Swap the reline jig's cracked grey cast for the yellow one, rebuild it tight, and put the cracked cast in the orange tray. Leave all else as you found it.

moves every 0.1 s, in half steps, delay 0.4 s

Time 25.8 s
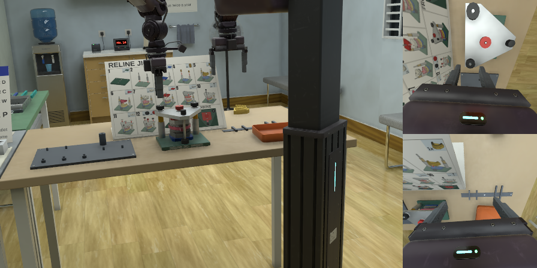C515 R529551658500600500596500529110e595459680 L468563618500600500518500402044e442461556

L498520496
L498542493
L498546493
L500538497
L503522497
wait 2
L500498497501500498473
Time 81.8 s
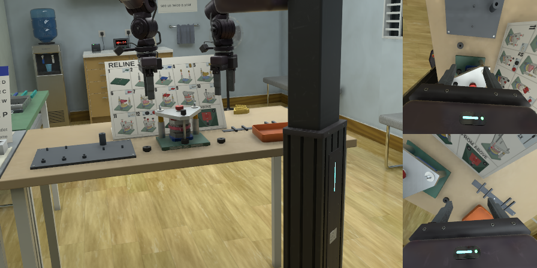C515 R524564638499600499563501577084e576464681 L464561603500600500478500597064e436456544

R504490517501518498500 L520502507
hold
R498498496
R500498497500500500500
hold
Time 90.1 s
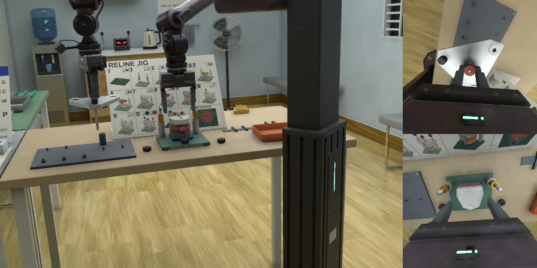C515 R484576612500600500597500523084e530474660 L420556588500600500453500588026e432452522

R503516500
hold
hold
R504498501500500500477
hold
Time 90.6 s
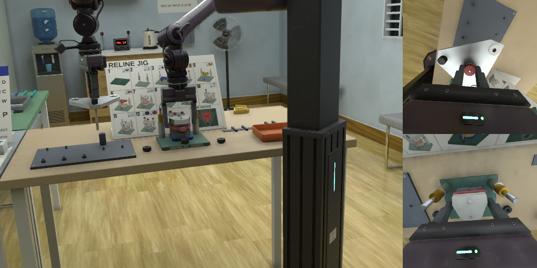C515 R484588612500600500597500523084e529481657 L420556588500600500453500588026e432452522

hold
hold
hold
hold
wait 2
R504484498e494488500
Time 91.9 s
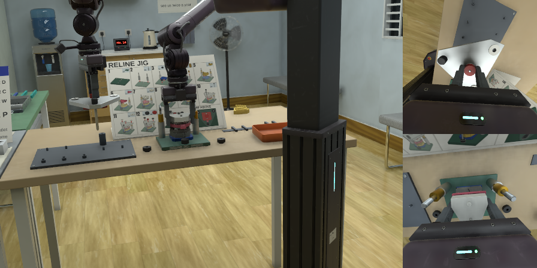C515 R484586612500600500597500523072e529479658 L420556588500600500453500588026e432451522

R593504521
R601510526e560494543
R603518527
R595524528
R586530525
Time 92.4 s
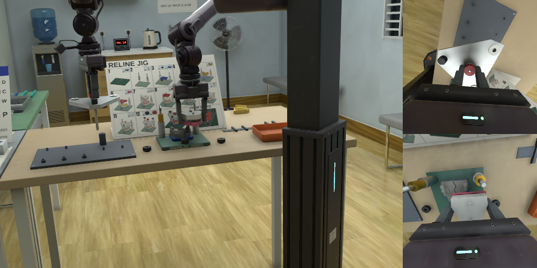C515 R497585610500600500597500523072e535479663 L420556587500600500453500588026e432451522

R567532523
R548534517
R526538509e533526499
R513540503
R506528500
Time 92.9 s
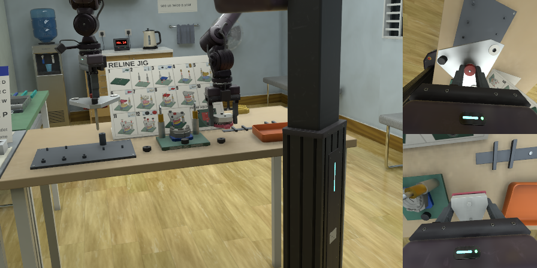C515 R523591618500600500597500523072e553479673 L420556588500600500453500588026e432452522

R501512498
R501504498
hold
hold
R501500498500500500512
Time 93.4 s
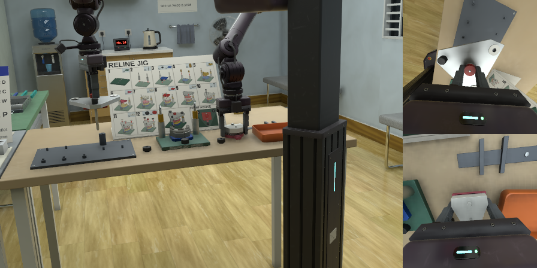C515 R530601620500600500597500523072e560485673 L420556588500600500453500588026e432452522

hold
hold
hold
R503500500
hold
hold
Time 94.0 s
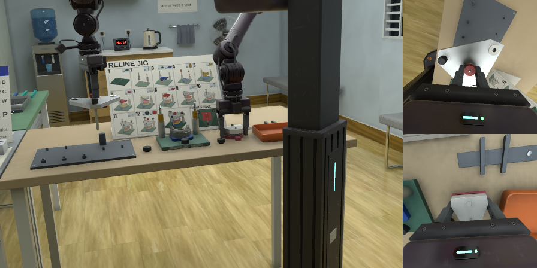C515 R529601620500600500597500523082e560485672 L420556588500600500453500588026e432452522

hold
R502472501
R500442500
R498424499
R493420496502500501497
R471428494e476468506
R451444490e453476497
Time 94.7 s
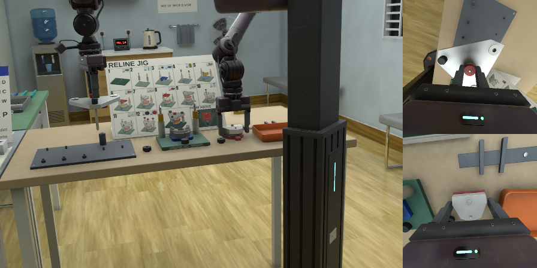C515 R529597620500600500597500523084e560484673 L420556588500600500453500588026e432452522

R428464486e438490484
R412482483e428498473
R402488480
R399490480
R405492482
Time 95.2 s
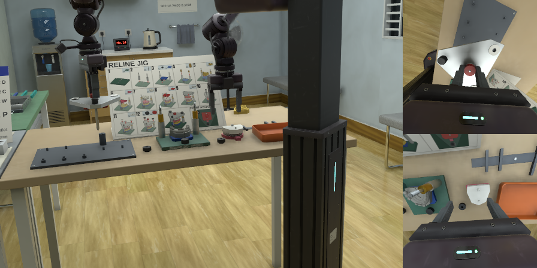C515 R521579618499600500597500523081e557476676 L420556588500600500453500588026e432452522

R416494484
R432504490
R450518497
R473530504
R494536508
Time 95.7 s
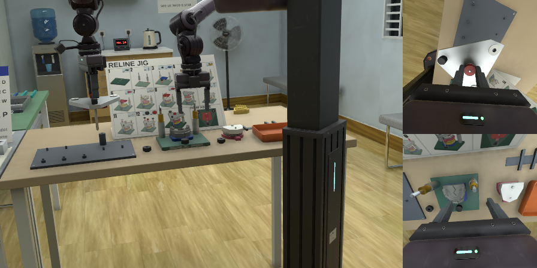C515 R493577613500600501597500523081e538476666 L420556587500600500453500588026e432451522

R503522505
R504506501
hold
hold
R503514500
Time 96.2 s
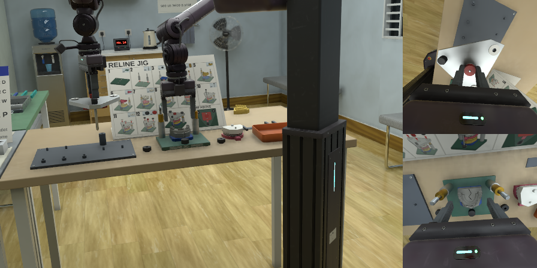C515 R484583613500600501597500523081e531479659 L420556587500600500453500588026e432451522

R504530501497500500500
R504536501
R503536503
R503534500e492512485
R503526500
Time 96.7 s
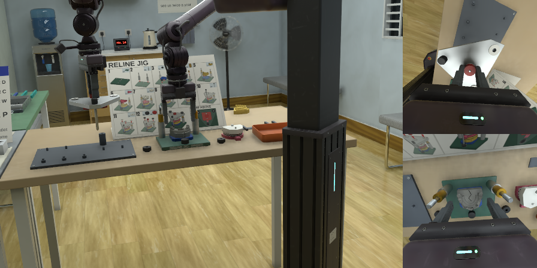C515 R484586613500600500597500523081e531480658 L420556587500600500453500588026e432451522

R503512500
hold
hold
R503498500500500500481
hold
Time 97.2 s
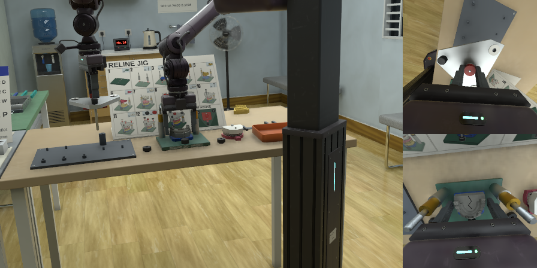C515 R484595614500600499597500523081e530484656 L420556587500600500453500588026e432451522

hold
hold
hold
hold
hold
hold
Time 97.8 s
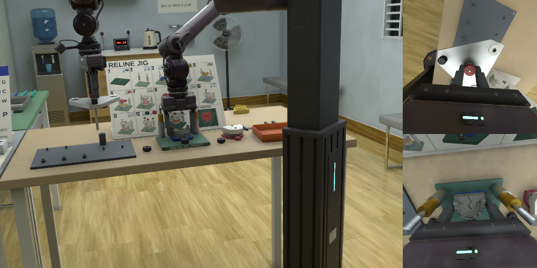C515 R484595614500600499597500523071e530485655 L420556587500600500453500588026e432451522

R503476500
R504456498
R508454494
R514462486
R529470469
R543480455
R558490447
R572498443
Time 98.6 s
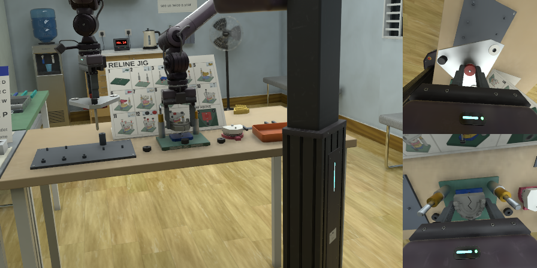C515 R484588613500600499597500523071e531481658 L420556587500600500453500588026e432451522

R582504441e504518493
R583506439
R573508444
R561516452
R543538468
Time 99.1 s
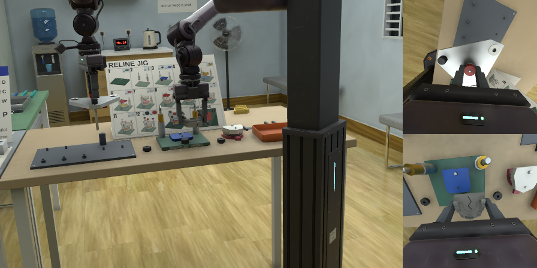C515 R497584601500600500597500523071e532483658 L420556587500600500453500588026e432451522

R527556481
R514558493
R506550500
R503532500
R503514500
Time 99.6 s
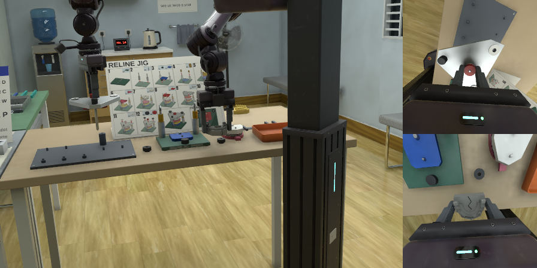C515 R514589587500600500597500523071e533491654 L420556587500600500453500588026e432452522

hold
R503500500
hold
hold
R503500500500500500510
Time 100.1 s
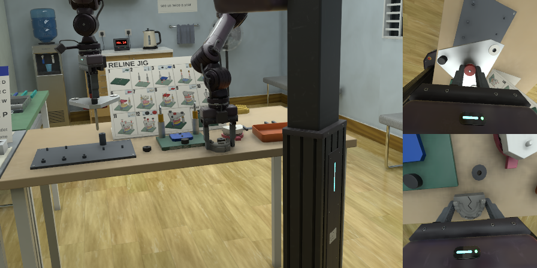C515 R516601586500600500597500523071e535496650 L420556588500600500453500588026e432452522

R503500500500500500509
hold
hold
hold
hold
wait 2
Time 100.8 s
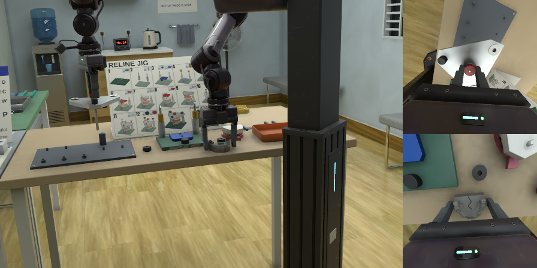C515 R516601586500600500597500523081e535497650 L420556587500600500453500588026e432452522

R504472501e492484509
R504442501
R503426505
R508424509
R522434524500502500500
R536452544500506500500
R549472560500506500500
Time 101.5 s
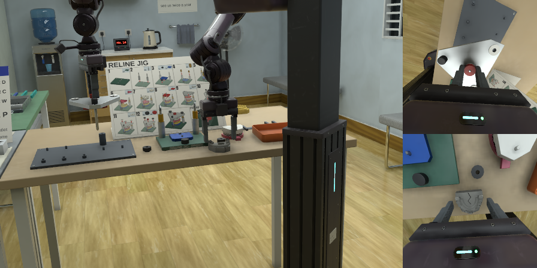C515 R516593586500600499597500523080e534494652 L420556587500600500453500588026e432452522

R558488570500508500500e567466560
R563496580500508500500
R567498585500508500500
R570498585500508500500
R570496585500510500500
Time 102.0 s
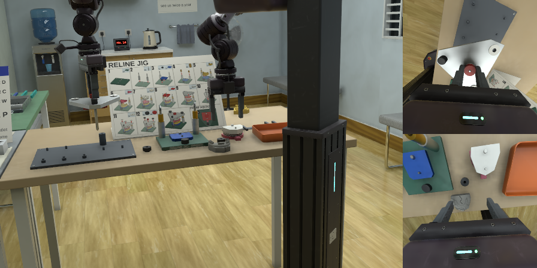C515 R524580597500600499598500519080e541486664 L420556587500600500453500588026e432452522

R568498587500510500500e648456523
R565498587500508500500e656464501
R560498593500508500500e642462484
R551498598502508501500
R538498603502508501500
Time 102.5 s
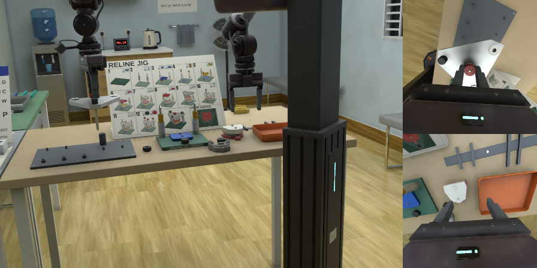C515 R542579621500600499599500510080e571474679 L420556588500600500453500588026e432452522

R527498604501508498500
R513498605501508498500
R501500608500506500500
R493500607500506500500
R488498607500506500500
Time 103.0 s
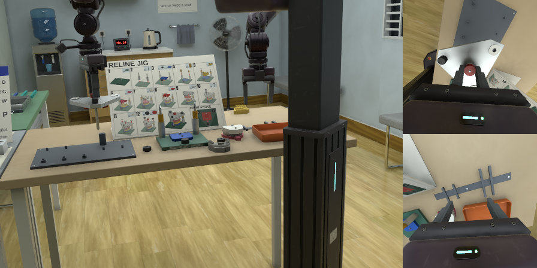C515 R555579649500600499600500502080e608463675 L420556588500600500453500588026e432452522

R485498605500506500500
R485500605501506498500
R485500605503506500500e452504520
R483498604502506501500e449502520
R484498602502504501500
